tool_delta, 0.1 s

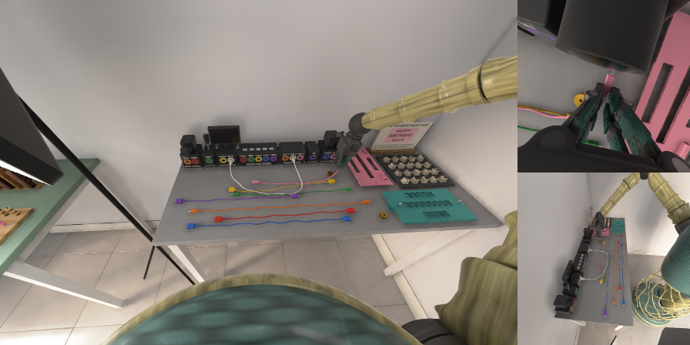R 397 584 651, -1 99 12, 100 0 5, 11. Base. Camera 645, 0 71 71, 100 0 0

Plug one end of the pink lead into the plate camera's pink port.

R502500500500500500489 B500500500
